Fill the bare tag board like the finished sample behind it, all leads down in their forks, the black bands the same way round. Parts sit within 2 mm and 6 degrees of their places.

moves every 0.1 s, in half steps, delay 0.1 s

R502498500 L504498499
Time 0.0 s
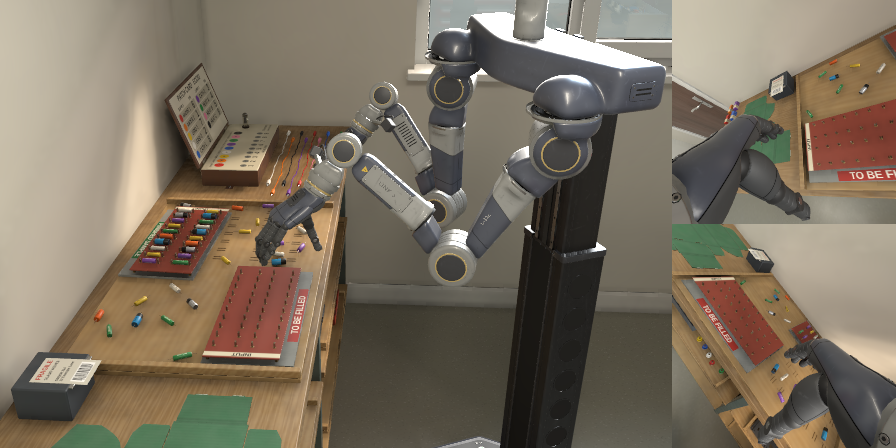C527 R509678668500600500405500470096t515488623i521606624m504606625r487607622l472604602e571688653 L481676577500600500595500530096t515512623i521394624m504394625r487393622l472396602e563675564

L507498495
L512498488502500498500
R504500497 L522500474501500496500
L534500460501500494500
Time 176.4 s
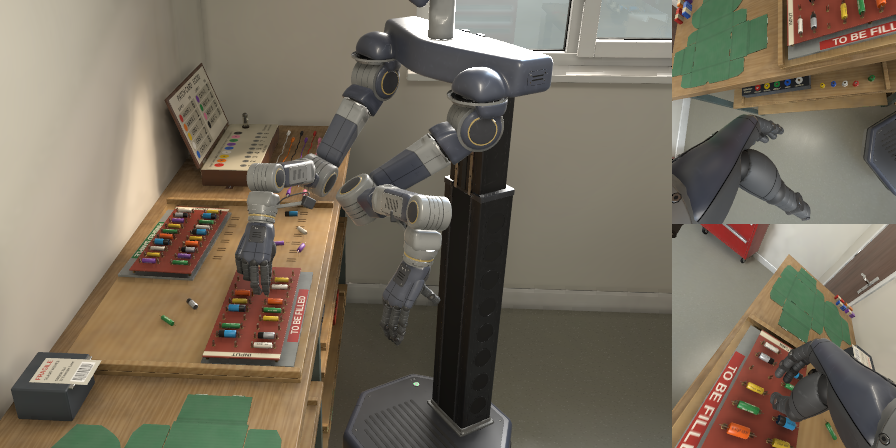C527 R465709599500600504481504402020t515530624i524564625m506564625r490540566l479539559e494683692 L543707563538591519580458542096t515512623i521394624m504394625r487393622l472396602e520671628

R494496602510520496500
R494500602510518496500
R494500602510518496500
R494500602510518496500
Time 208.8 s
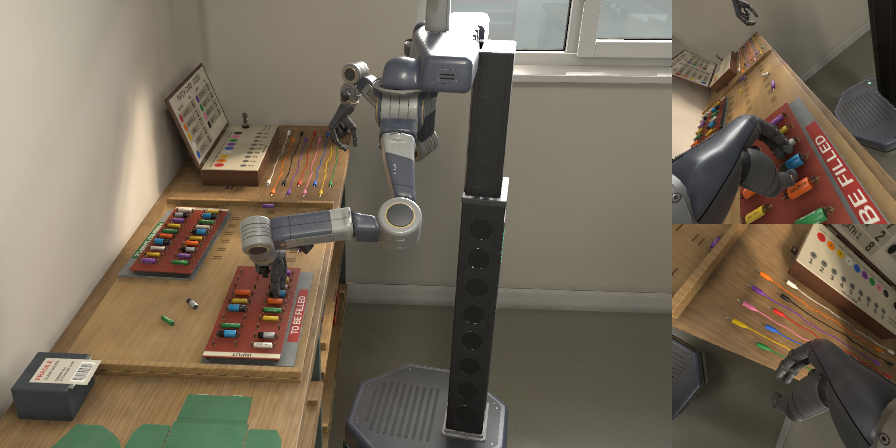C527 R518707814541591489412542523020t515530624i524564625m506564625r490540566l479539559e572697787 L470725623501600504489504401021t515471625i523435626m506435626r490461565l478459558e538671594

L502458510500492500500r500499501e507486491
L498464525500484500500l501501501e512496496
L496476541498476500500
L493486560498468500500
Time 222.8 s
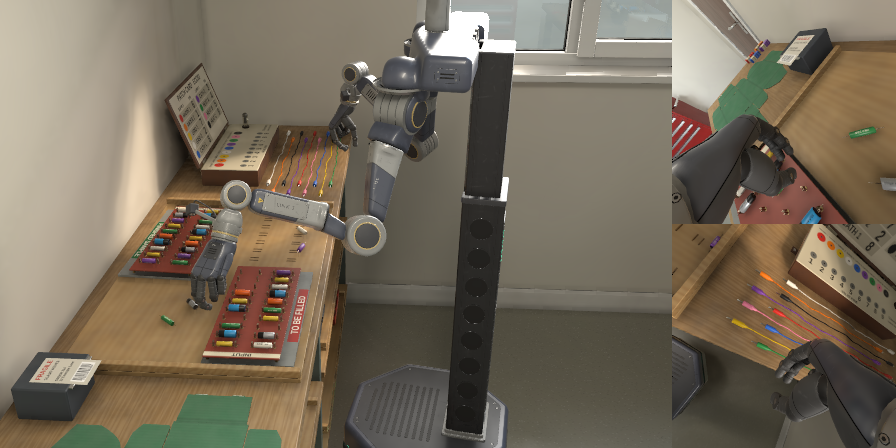C527 R518707814541591489412542523020t515530624i524564625m506564625r490540566l479539559e572697787 L433716597500600500546500589016t514469624i523438626m506438625r490459566l479461559e521691621

L468516578500536500500e493502509
L466530580500536500500e492506513
L469538574500534502500e496506513
L475540563500532502500
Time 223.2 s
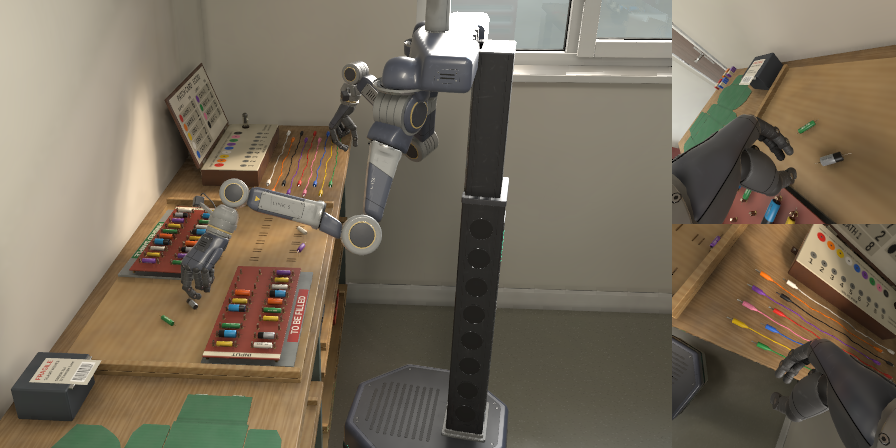C527 R518707814541591489412542523020t515530624i524564625m506564625r490540566l479539559e572697787 L426721614500600500568500573016t514469624i523438626m506438625r490459566l479461559e519691623

L485534545502526500500
L490522526502518500500
L496510513500510502500
hold
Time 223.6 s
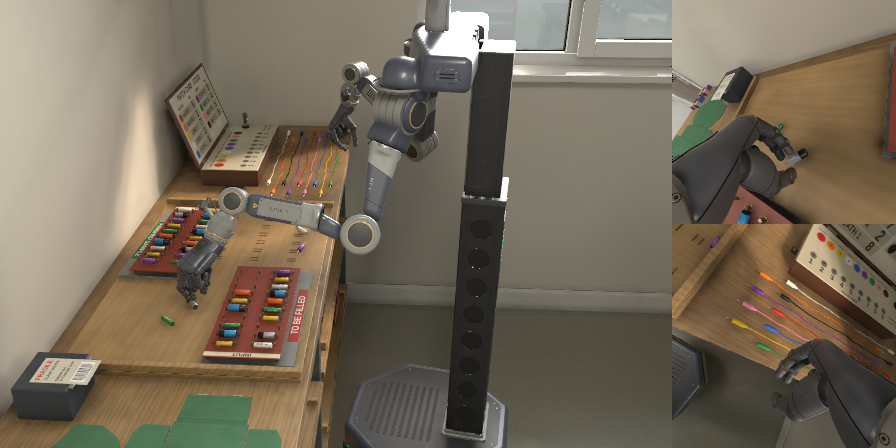C527 R518707814541591489412542523020t515530624i524564625m506564625r490540566l479539559e572697787 L422728623500600501580499560016t514469624i523438626m506438625r490459566l479461559e519692624

L502500500
hold
hold
L496500499t501503500i500497500m500497501
L489502496
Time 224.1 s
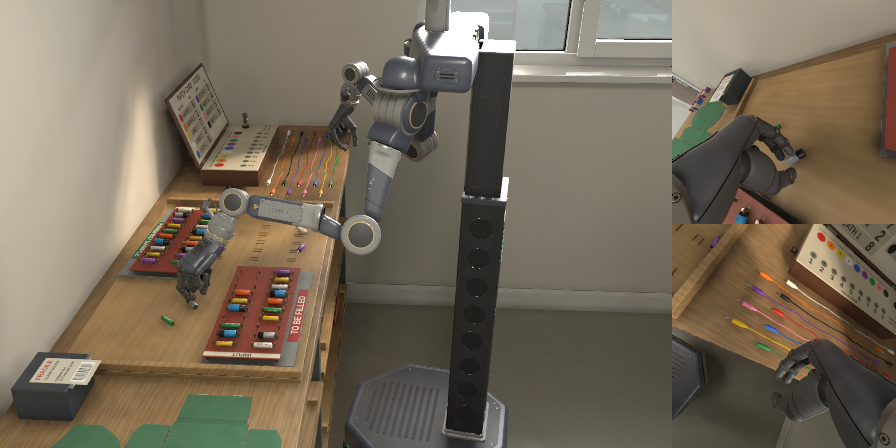C527 R518707814541591489412542523020t515530624i524564625m506564625r490540566l479539559e572697787 L422728623500600501580500560016t514469624i523438626m506438625r490459566l479461559e520692625

L487506494m500497500
L487510496t500501500
L494518499
L500524500
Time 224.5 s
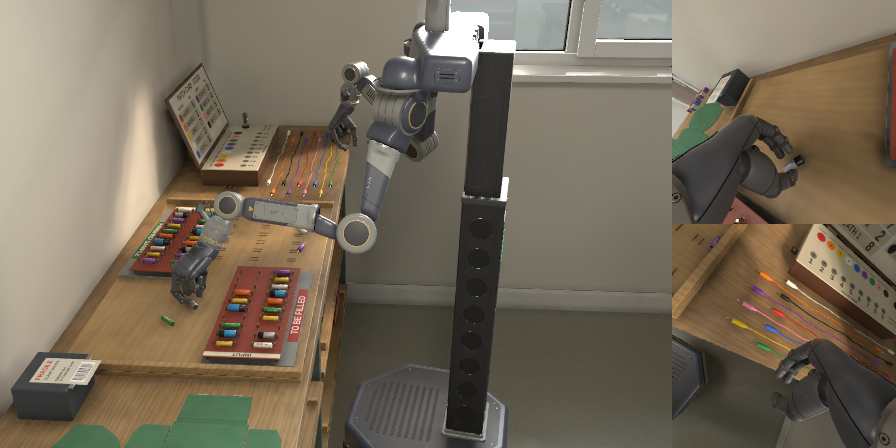C527 R518707814541591489412542523020t515530624i524564625m506564625r490540566l479539559e572697787 L418730623500600501580500560022t515472624i523435626m506435625r490459566l479461559e517691624

L502522500
L502514500
hold
hold
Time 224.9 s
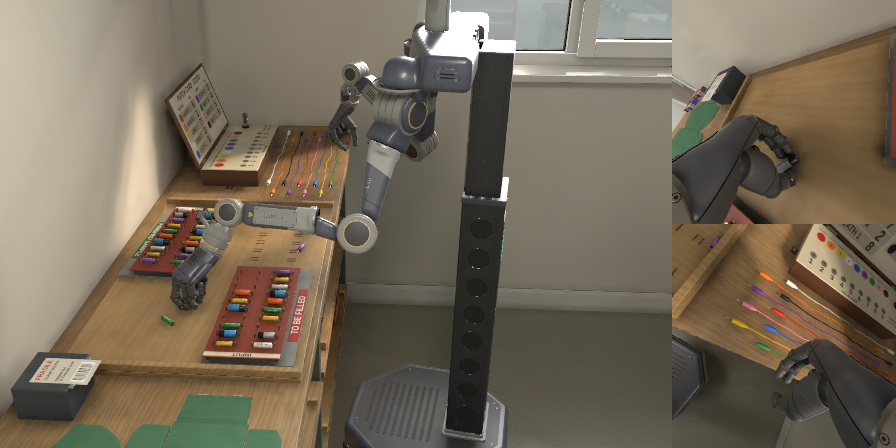C527 R518707814541591489412542523020t515530624i524564625m506564625r490540566l479539559e572697787 L418734623500600500580500560022t515472624i523435626m506434625r490459566l479461559e518692625

hold
Lt500495500i500506500m500505500
hold
Lt500494500i500507499
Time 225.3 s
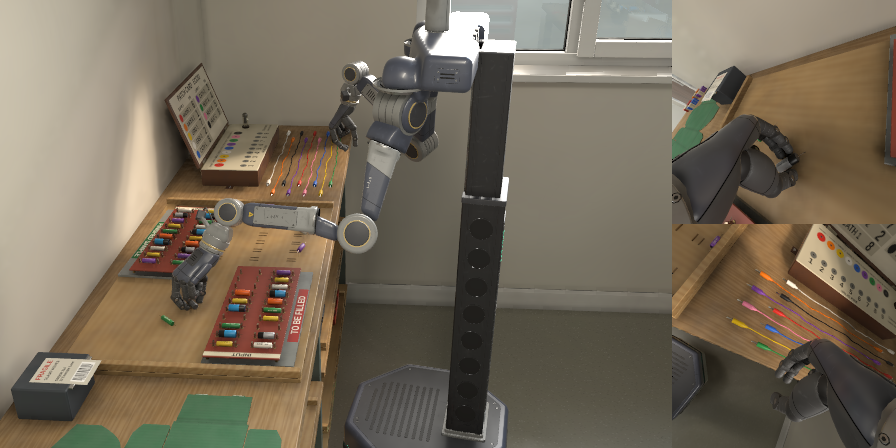C527 R518707814541591489412542523020t515530624i524564625m506564625r490540566l479539559e572697787 L418734623499600500580500560019t515470625i524436626m506436625r490459566l479461559e518692625

Lt500495500i500508499m500505500
Lt500495500i500508499m500505500
Lt500499500i500501500m500501500
Lt500495498i499503498m500502498r500500499l500500499
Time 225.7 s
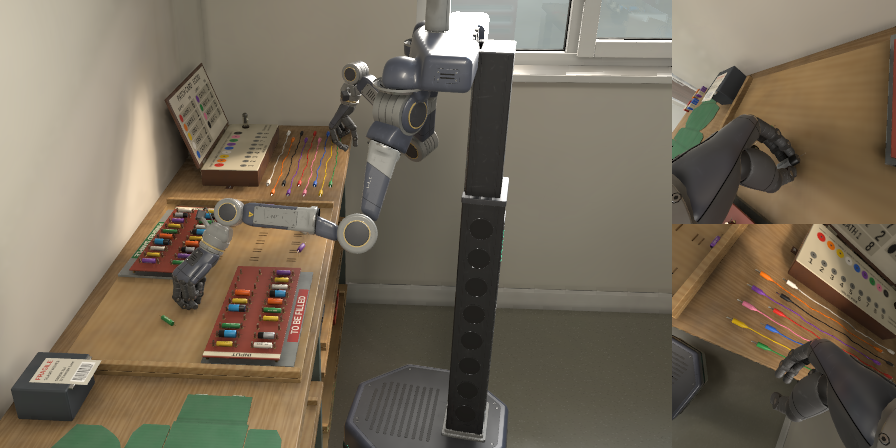C527 R518707814541591489412542523020t515530624i524564625m506564625r490540566l479539559e572697787 L418734623499600500580500560011t515467625i524441626m506440626r490459566l479461559e518692625

Lt501494497r500500497l500500497
L504500499l501500497
L502494500t501494498r500500497
L502482500r500500497l501499498
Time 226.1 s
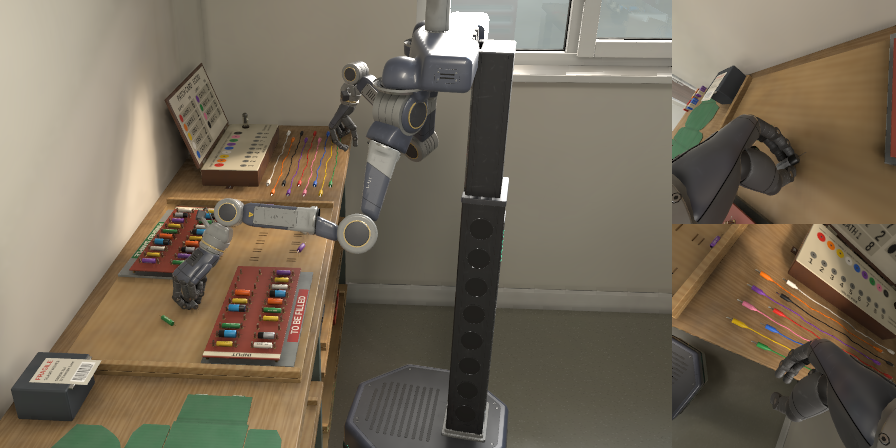C527 R518707814541591489412542523020t515530624i524564625m506564625r490540566l479539559e572697787 L419734623500600501580500560011t515466624i524441625m507440625r491459563l479461557e518692625

L502466500
L504454497500502500500
L504446499500506500500r499499498l500499498e491488483
L506446501500514500500
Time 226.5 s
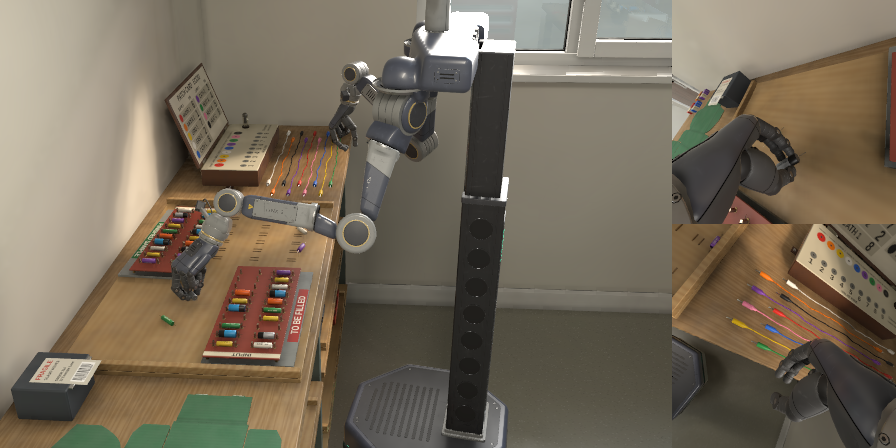C527 R518707814541591489412542523020t515530624i524564625m506564625r490540566l479539559e572697787 L419726623500600501581500559011t515466624i524441625m507440625r491459561l479460555e517691624

L510452502500526500500
L515464504500532500500
L517476505500536500500
L519486507500536500500
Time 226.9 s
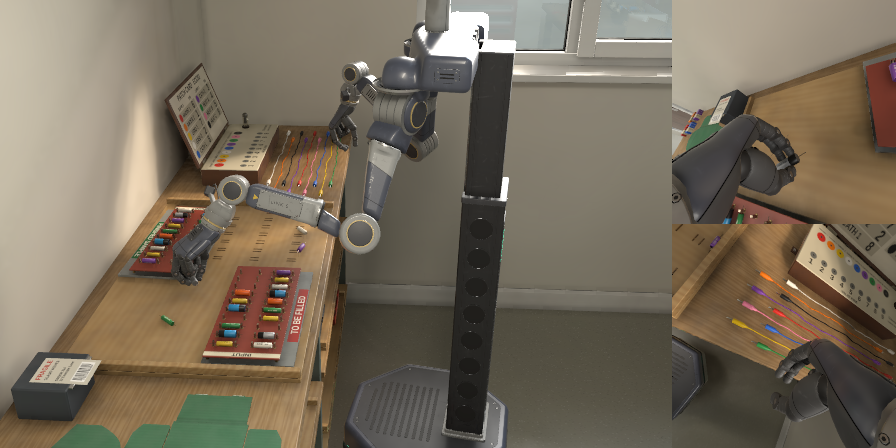C527 R518707814541591489412542523020t515530624i524564625m506564625r490540566l479539559e572697787 L421717623500600500591500542011t515466624i524441625m507440625r490459559l479459554e519690621

L521494505500536500500
L521500505500538500500
L519500505500538500500e522498484
L521498505502536500500
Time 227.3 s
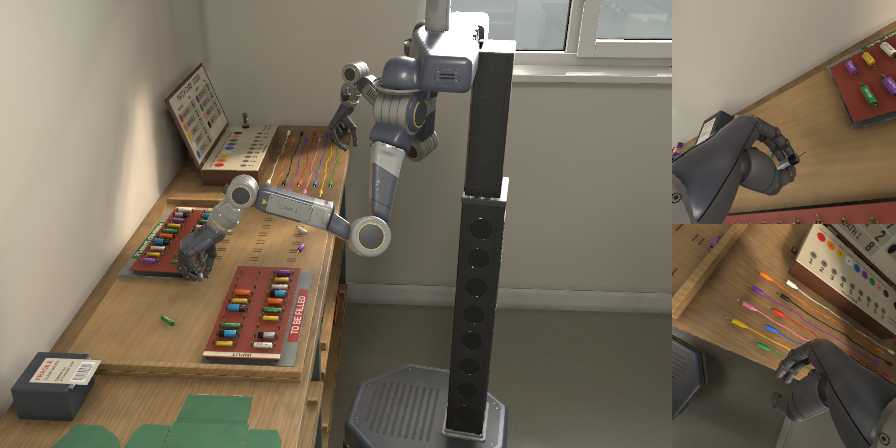C527 R518707814541591489412542523020t515530624i524564625m506564625r490540566l479539559e572697787 L425716625500600500599500515011t515466624i524441625m507440625r490459559l479459554e524691619

L521498505502536500500
L519498507500536500500
L519498507500536500500
L521500507500538500500
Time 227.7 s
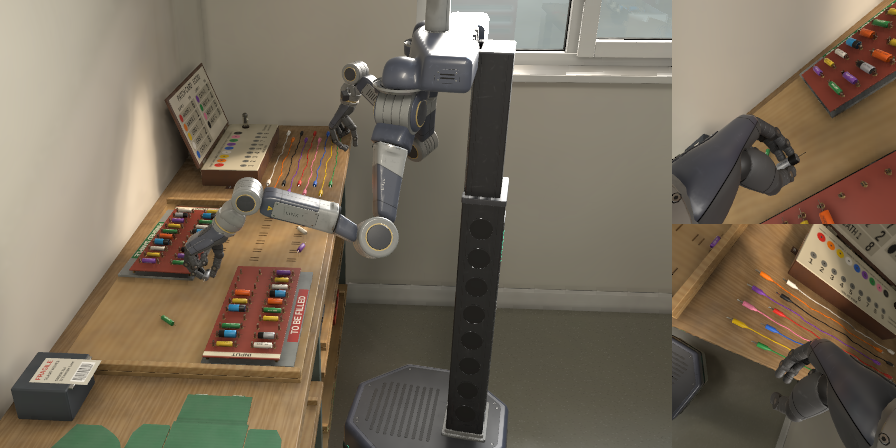C527 R518707814541591489412542523020t515530624i524564625m506564625r490540566l479539559e572697787 L429716626500600500599500487011t515466624i524441625m507440625r490459559l479459554e527690616

L521500505500538500500
L521498505500536500500
L521498505500536500500
L519500505500536500500e501488482
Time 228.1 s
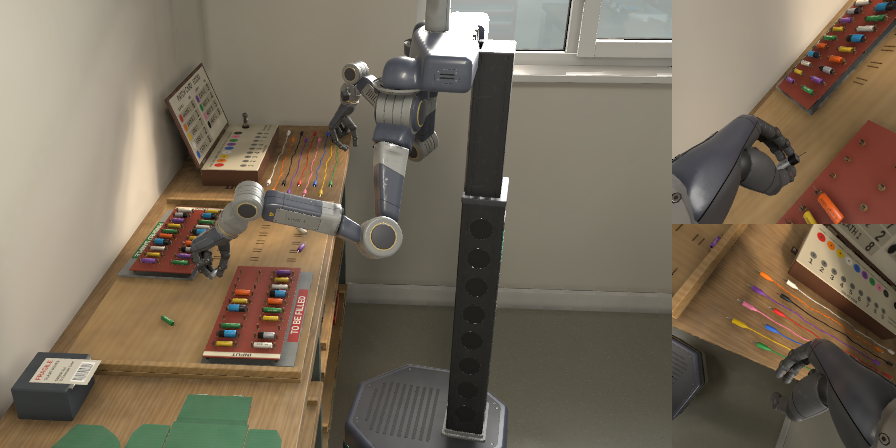C527 R518707814541591489412542523020t515530624i524564625m506564625r490540566l479539559e572697787 L433716628500600500592500460011t515466624i524441625m507440625r490459559l479459554e529689614

L519500505500536500500
L521498505502538500500
L521498507502538500500
L519500507500536500500
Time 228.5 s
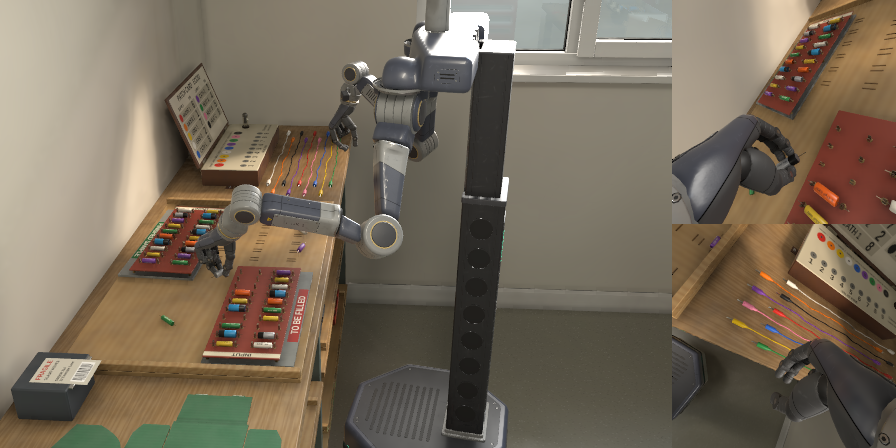C527 R518707814541591489412542523020t515530624i524564625m506564625r490540566l479539559e572697787 L437716629500600501577500436011t515466624i524441625m507440625r490459559l479459554e529687611

L519498507500536500500
L521498507500536500500
L521498507500536500500
L521500505500538500500
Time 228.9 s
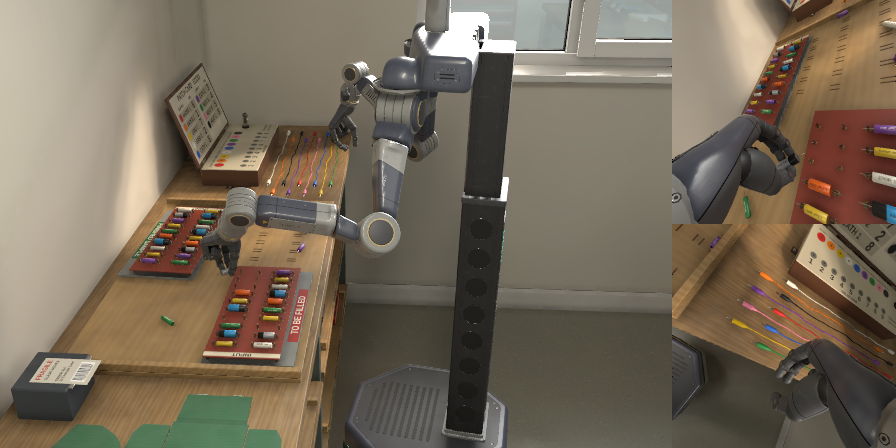C527 R518707814541591489412542523020t515530624i524564625m506564625r490540566l479539559e572697787 L441716630500600500559500419011t515466624i524441625m507440625r490459559l479459554e527685609

L519500505500538500500e486482486
L519498505500536500500e486482486
L521498507500536500500e486486490
L521498507500536500500e485488492
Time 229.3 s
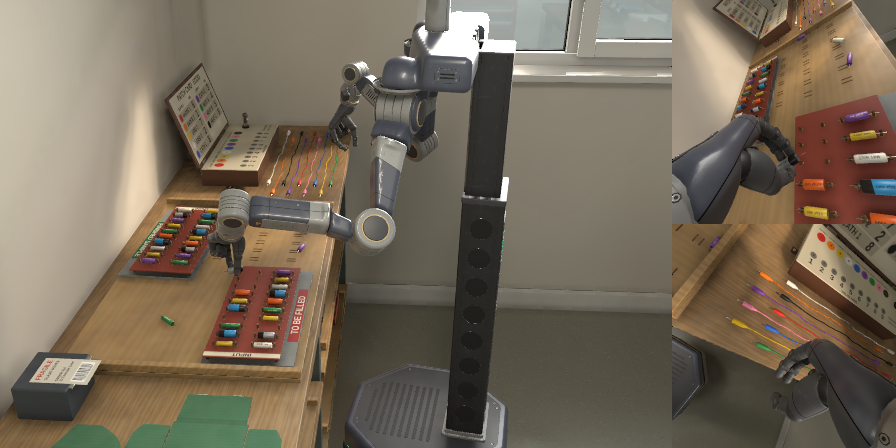C527 R518707814541591489412542523020t515530624i524564625m506564625r490540566l479539559e572697787 L445716631500600500531500405011t515466624i524441625m507440625r490459559l479459554e524681606

L519500507500536500500e483486493
L517502505500536500500
L515506504500534500500
L513516504500528500500
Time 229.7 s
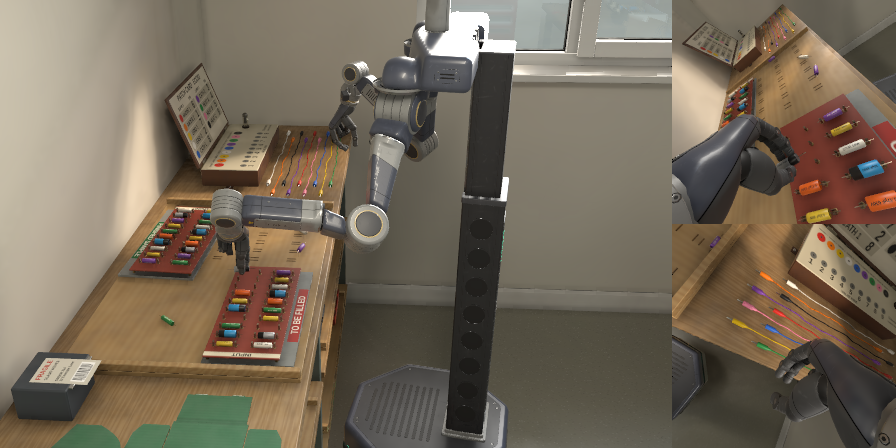C527 R518707814541591489412542523020t515530624i524564625m506564625r490540566l479539559e572697787 L449717633500600500503500400011t515466624i524441625m507440625r490459559l479459554e521679604

L510528502500518500500
L506528501500510500500
L502520500
L502510500
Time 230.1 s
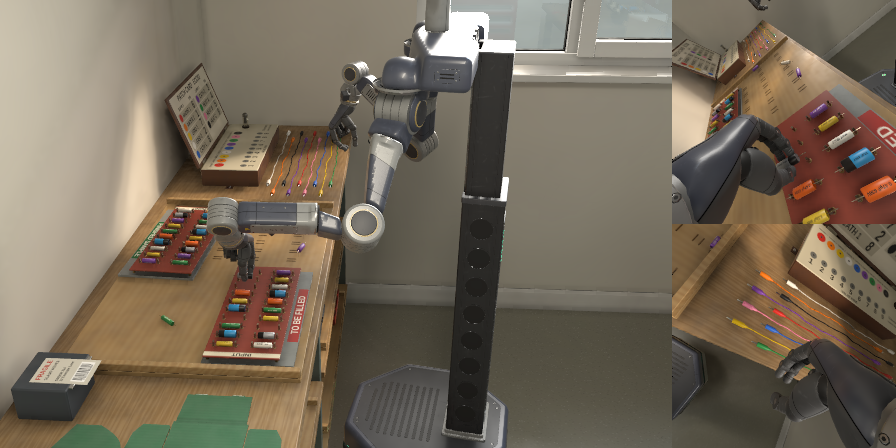C527 R518707814541591489412542523020t515530624i524564625m506564625r490540566l479539559e572697787 L450722633500600500491500400011t515466624i524441625m507440625r490459559l479459554e519678605

hold
hold
L502498502
hold
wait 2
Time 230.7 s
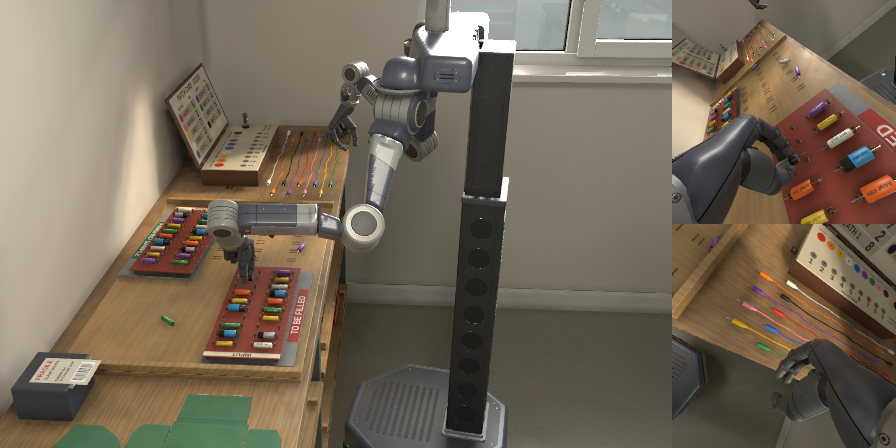C527 R518707814541591489412542523020t515530624i524564625m506564625r490540566l479539559e572697787 L450723633500600500491500400011t515466624i524441625m507440625r490459559l479459554e519679606

L500504498500498500500
L498510498
L500514500500498500500
L502516500
L502514500
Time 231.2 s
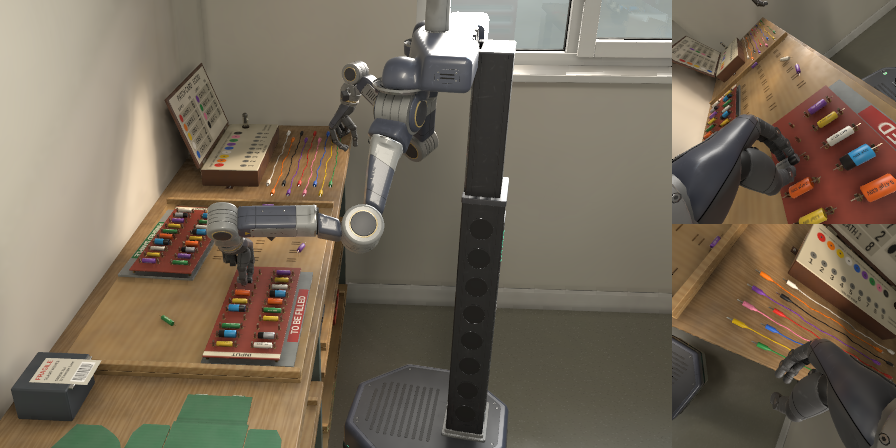C527 R518707814541591489412542523020t515530624i524564625m506564625r490540566l479539559e572697787 L450725633500600500492500400011t515466624i524441625m507440625r490459559l479459554e519679606

L502510500
L502506502
hold
L502500500t502495499
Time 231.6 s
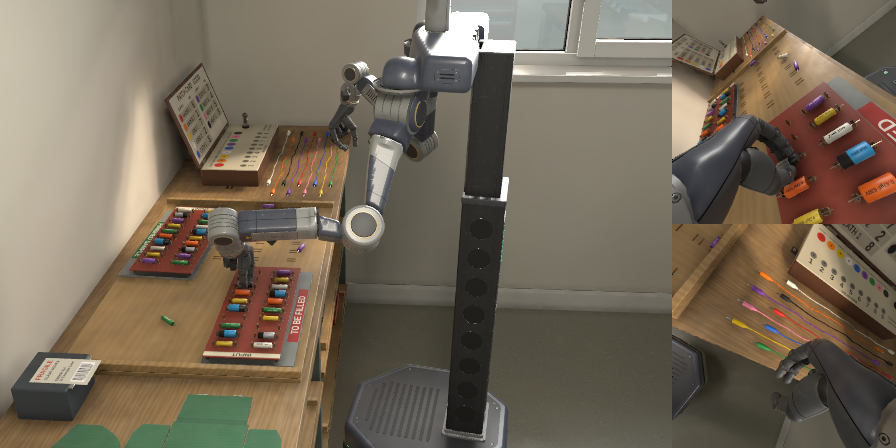C527 R518707814541591489412542523020t515530624i524564625m506564625r490540566l479539559e572697787 L450728633500600500493500400011t515466624i524441625m507440625r490459559l479459554e519680607

hold
hold
Lt501496499
Lt500499500i500501500m500501500
Lt500501500i500499500m500499500
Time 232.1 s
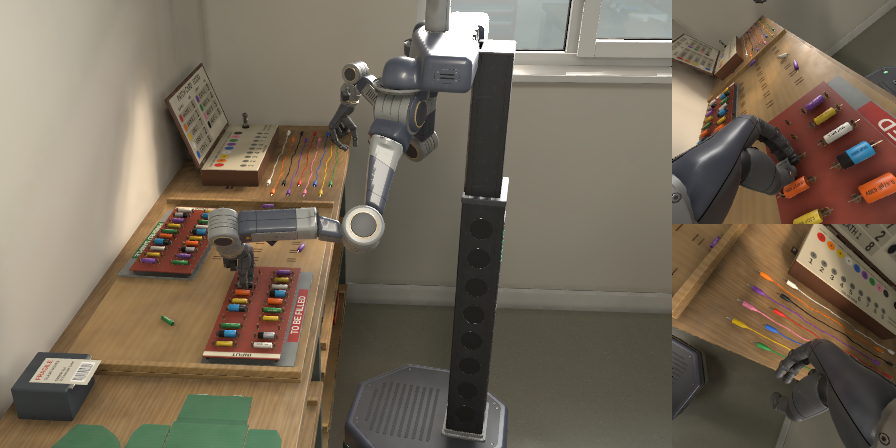C527 R518707814541591489412542523020t515530624i524564625m506564625r490540566l479539559e572697787 L450728633500600500492500400011t516467624i524441625m507440625r490459559l479459554e519680607

Lt500502500i500498500m500498500
Lt500503500i500497500m500496500
Lm500497500
Li500497500r500500502l500500502
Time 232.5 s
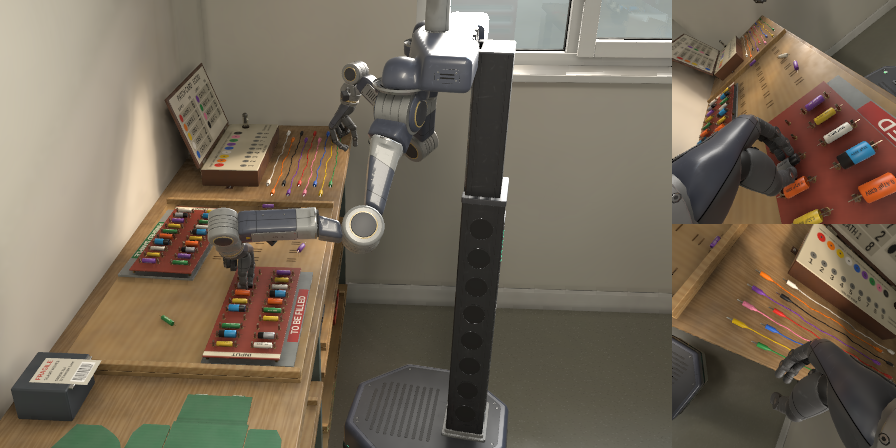C527 R518707814541591489412542523020t515530624i524564625m506564625r490540566l479539559e572697787 L450728633500600500492500400015t516469624i524439625m507438625r490459559l479459554e519680607

Lr500500503l500501504
Lr500500504
L502498500t500501500l501502503
L502494498m500499500r500500502l501501502
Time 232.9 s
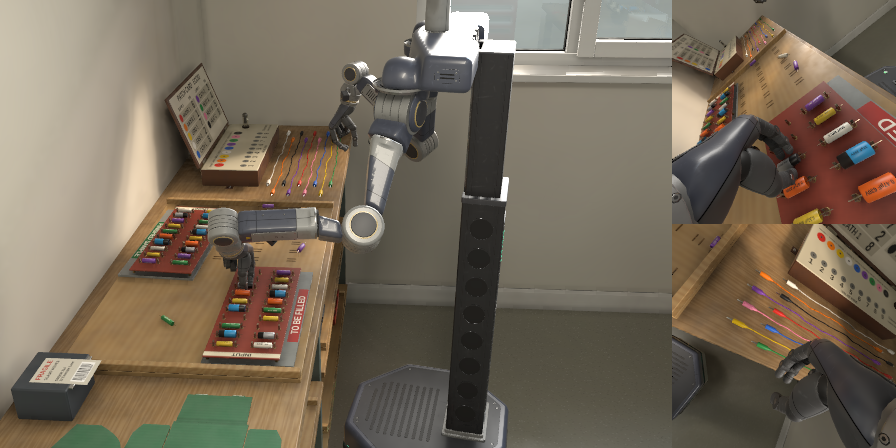C527 R518707814541591489412542523020t515530624i524564625m506564625r490540566l479539559e572697787 L450728633500600500492500400019t515470624i524436625m507436625r490459562l478460557e519680607

L502490498r500500502l500500502
L502484500
L502474500l500500501
L502462502r500501501
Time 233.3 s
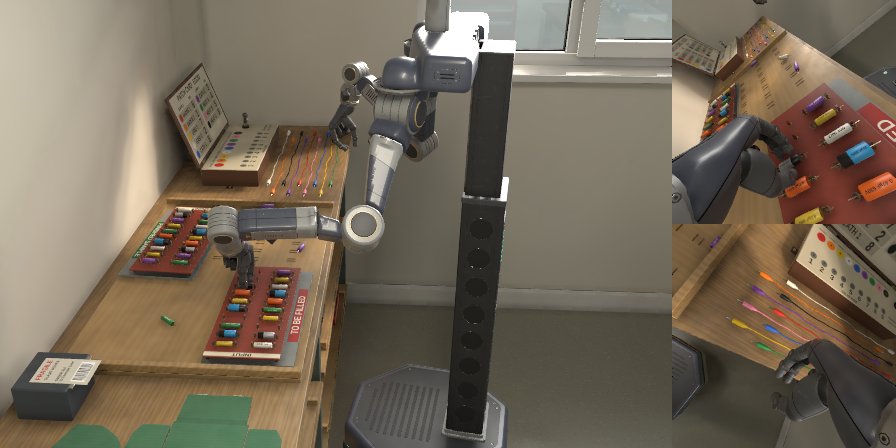C527 R518707814541591489412542523020t515530624i524564625m506564625r490540566l479539559e572697787 L450726633500600500492500400020t515471624i524436625m507435625r490459565l478461559e519680606

L505458505500496500500e502490490
L510460513500490500500r500501501e511496492
L518470524500480500500e527514502
L524482535502470500500e538528512
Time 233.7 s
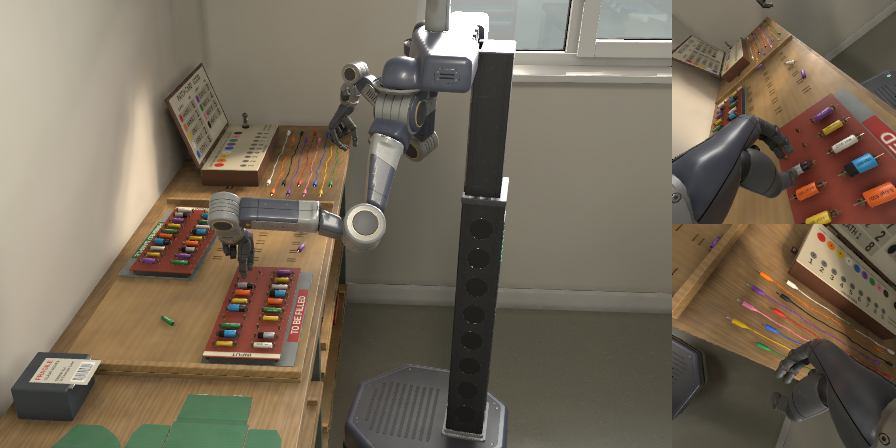C527 R518707814541591489412542523020t515530624i524564625m506564625r490540566l479539559e572696787 L450718634500600500496500400020t515471624i524436625m507435625r490460566l478461560e520678605

L532492548502466500500
L537496557500466500500
L540498563500464500500
L540500563500464500500
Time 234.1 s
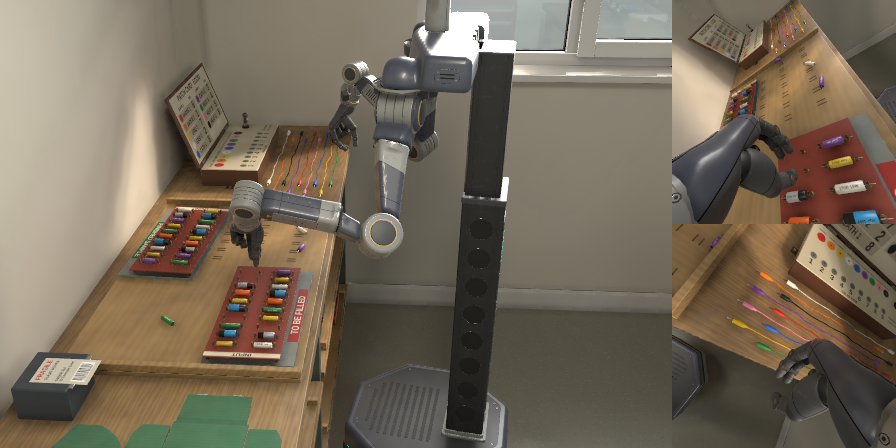C527 R518707814541591489412542523020t515530624i524564625m506564625r490540566l479539559e572697787 L457716644500600500520500402020t515471624i524436625m507435625r490460566l478461560e531686610

L540500563500464500500
L540498563500464500500
L539498559500466500500e547544604
L537500555500468498500e541542643
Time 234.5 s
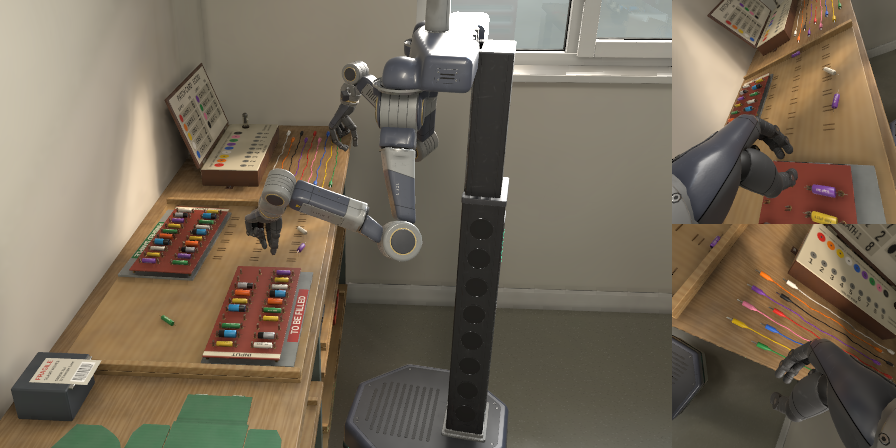C527 R518707814541591489412542523020t515530624i524564625m506564625r490540566l479539559e572697787 L465716658500600500546500411020t515471624i524436625m507435625r490460566l479461560e543697625

L525498547500474500500e522528679
L518496536500480500500e505506686
L521500529500484498500e504486657
L520500525500484500500e512478616
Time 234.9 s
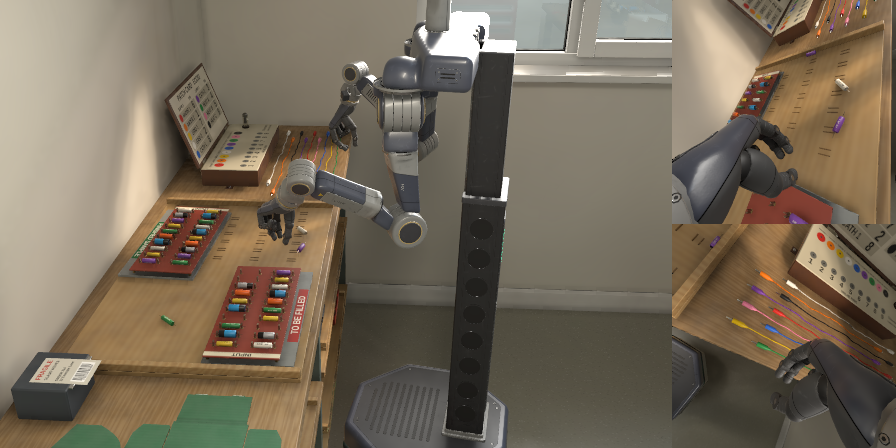C527 R518707814541591489412542523020t515530624i524564625m506564625r490540566l479539559e572696787 L471715668499600501564501423020t515471624i524436625m507435625r490460566l479461560e548702662

L523502531500482500500e530474588
L529506544500474500500e556456597
L537516555500468498500e582430609
L542528560500466498500e597410602
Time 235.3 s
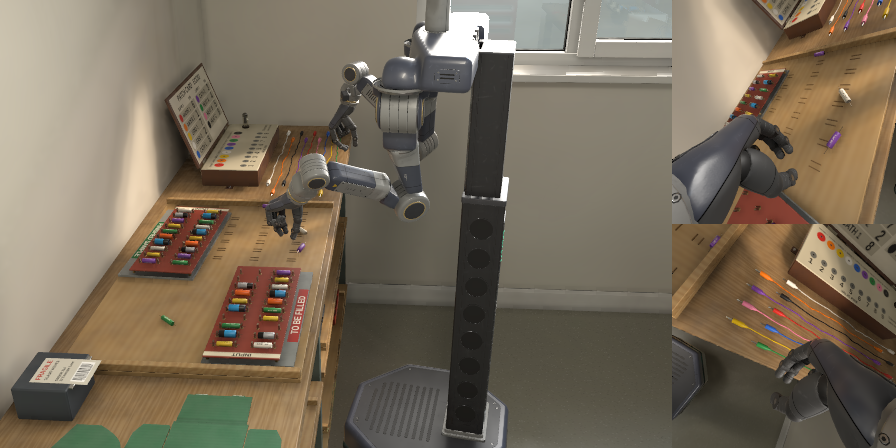C527 R518707814541591489412542523020t515530624i524564625m506564625r490540566l479539559e572697787 L475716676499600501575501434020t515471624i524436625m507435625r490460566l479461560e555695686

L539538559500464500500e597402580
L534542547500466500500e584408556
L526538534500470500500e557420540
L516526522500478500500e529440532
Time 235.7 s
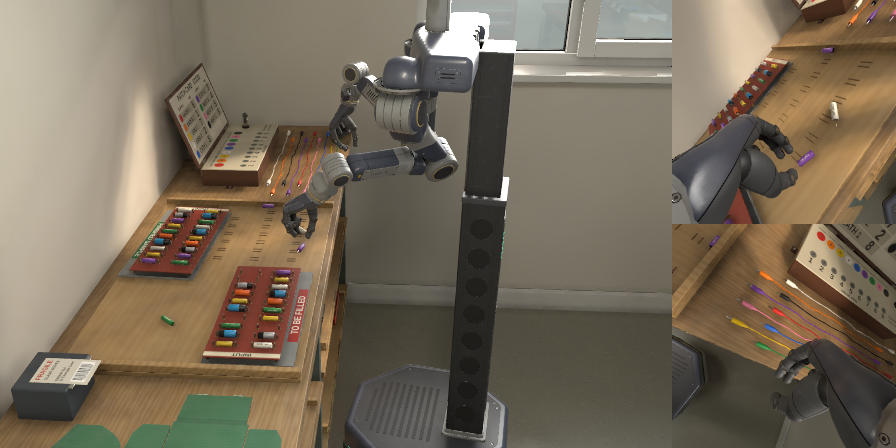C527 R519707815541591489412542523020t515530624i524564625m506564625r490540566l479539559e572697787 L483723688500600501590500456020t515471624i524436625m507435625r490460566l479461560e575675704

L508516513500488500500e512460524
L503506506
hold
hold
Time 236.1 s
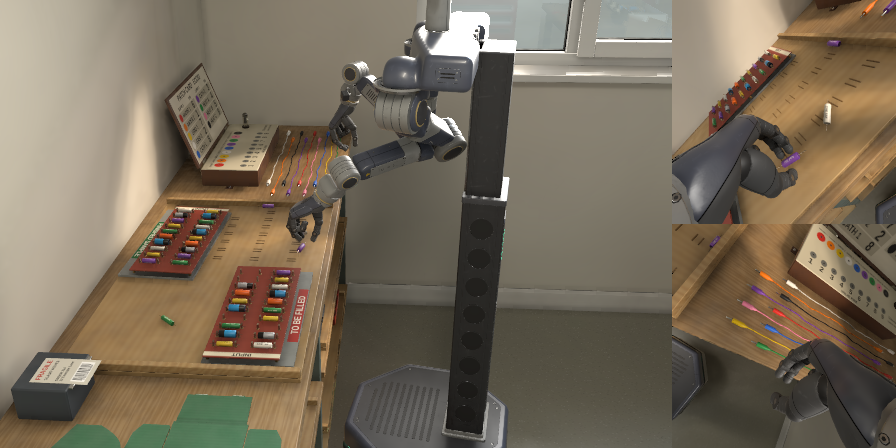C527 R518707815541591489412542523020t515530624i524564625m506564625r490540566l479539559e572696787 L486728692500600501594500466020t515471624i524436625m507435625r490460566l479461560e579666709

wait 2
L501500496
hold
L499500496
hold
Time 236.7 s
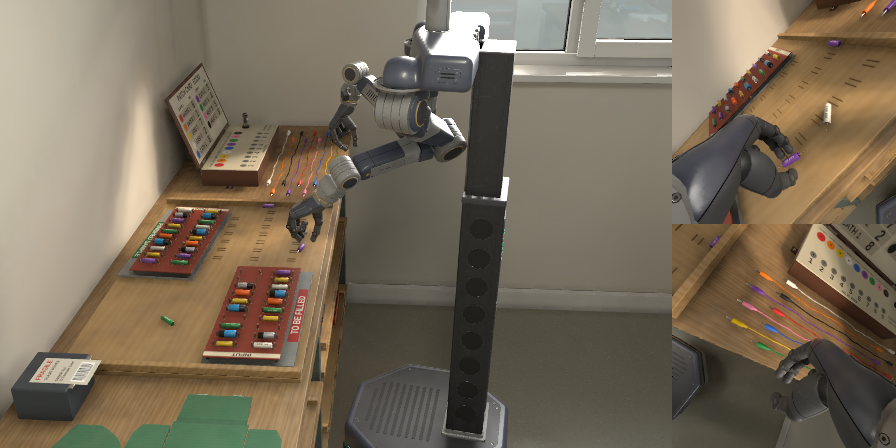C527 R518707815541591489412542523020t515530624i524564625m506564625r490540566l479539559e572697787 L486728692500600501594500466020t515471624i524436625m507435625r490460566l479461560e579666709

hold
L496502501t500499500i500501500m500501500
L490504502500498500500t500497500i500502500e497514492
L488508502t500492498i499504499m499503499r500500497l501499498e498520486
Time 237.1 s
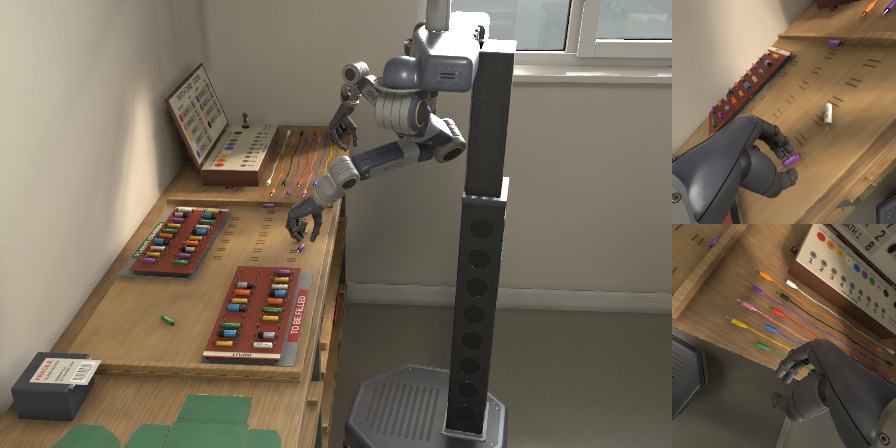C527 R518707815541591489412542523020t515530624i524564625m506564625r490540566l479539559e572697787 L485728692500600501594500465020t515471624i524436625m507435625r490460566l479461560e578667709

L488512504t500498500i500501500m500501500r500499500l501500500e498520486
L494520501t500501500i500499500r500500501
L500526498l500500501
L502522498
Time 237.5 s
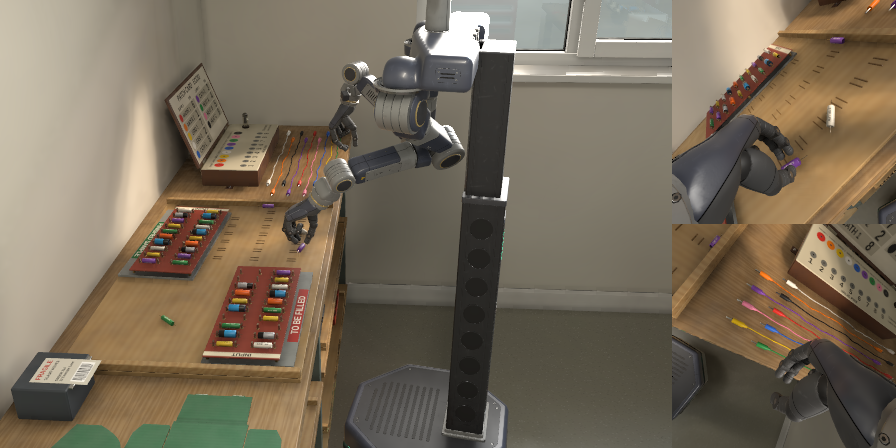C527 R518707815541591489412542523020t515530624i524564625m506564625r490540566l479539559e572697787 L482731693500600501594500466014t515467624i524438625m506437625r490460565l479461559e578671706

L502514500
L502508498
Lt500501500
hold
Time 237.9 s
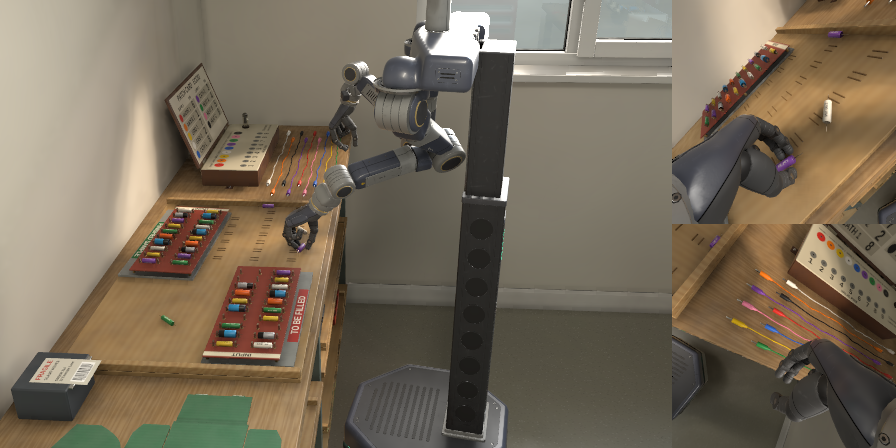C527 R518707815541591489412542523020t515530624i524564625m506564625r490540566l479539559e572697787 L482734693500600501594500466017t515469624i524437625m507437625r490460566l479461560e578672705

hold
Lt499497500i500504500m500504500
hold
Li500505500m500504500
L502502498t500496500m500503500
Lt500499500i499503499m500501500r500500499
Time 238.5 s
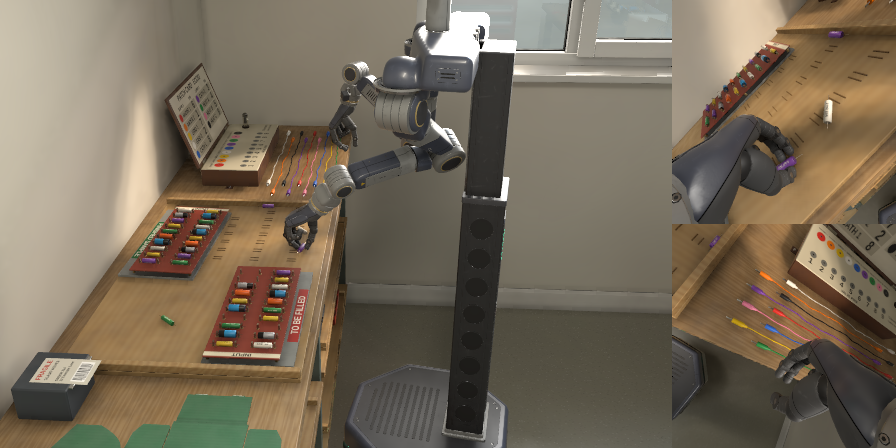C527 R518707815541591489412542523020t515530624i524564625m506564625r490540566l479539559e572697787 L482734693500600501594501467012t515467624i524439626m507440625r490460566l479461560e578672705

Lt501496499i499504499m499502499r500500497l500500498
hold
Lt501495499m500503499r500500497l501500497
L502498498r500500497
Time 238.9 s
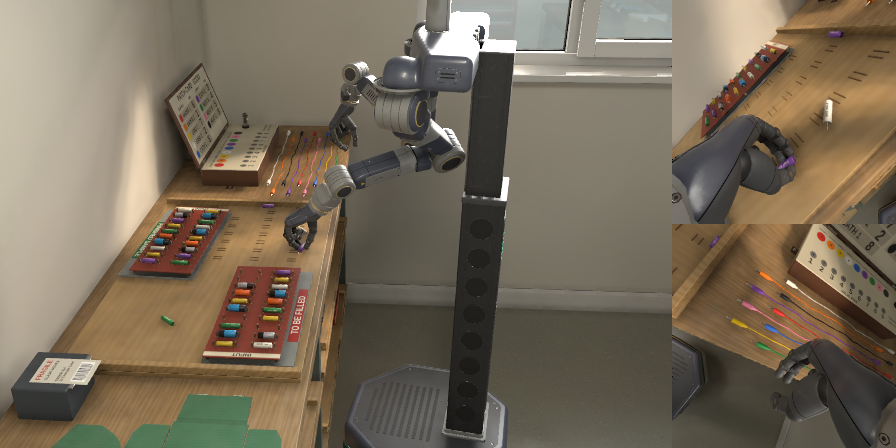C527 R518707815541591489412542523020t515530624i524564625m506564625r490540566l479539559e572697787 L482734693500600501594500466010t515465624i523440626m506441625r490460564l479461558e578672705

L502494498r500500497l501500498
L502482498t500495499l500500498
L501466496
L499454494500502500500r500499498l500499498e496490513
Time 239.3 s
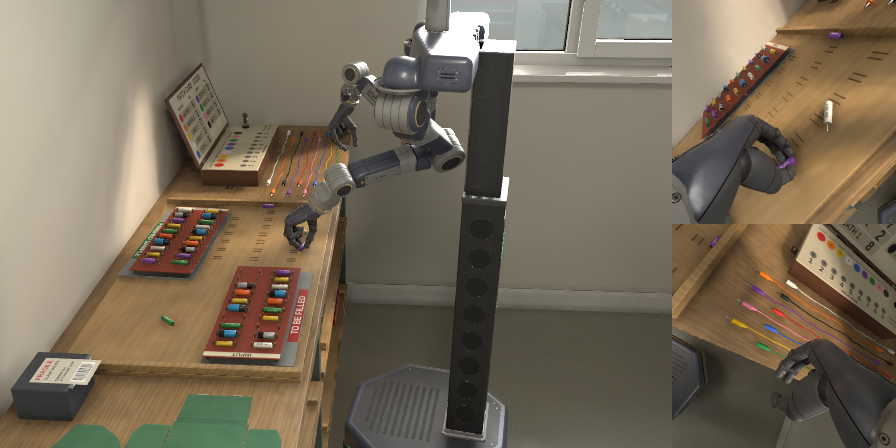C527 R518707815541591489412542523020t515530624i524564625m506564625r490540566l479539559e572697787 L482733693500600501594500466009t515465624i523441626m507442625r490460561l479461555e578672705

L498446490500506500500e487498510
L491444483500514500500e473524498
L484450472500524500500e453554481
L478462461502532500500e430574464
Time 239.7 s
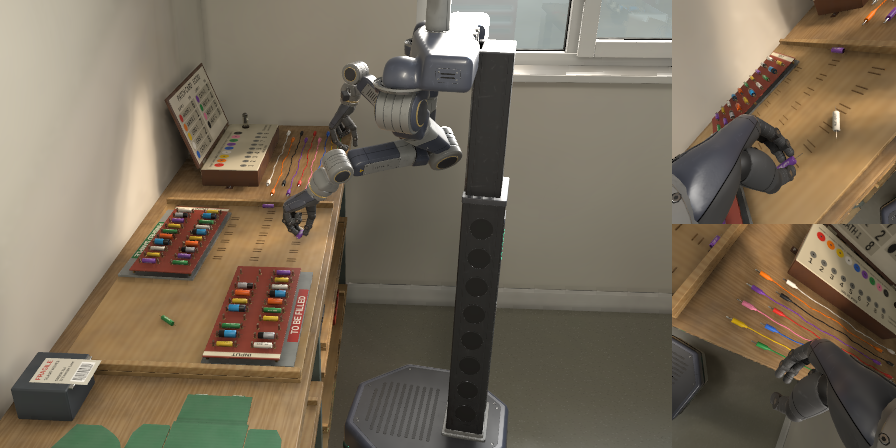C527 R518707815541591489412542523020t515530624i524564625m506564625r490540566l479539559e572697787 L482723692500600500593500463009t515465624i523441626m507442625r490459559l479460554e575673706

L472476450502536500500e413584449
L469488446500536502500e415586420
L469496446500536502500e427588380
L474500449502534500500e443574357
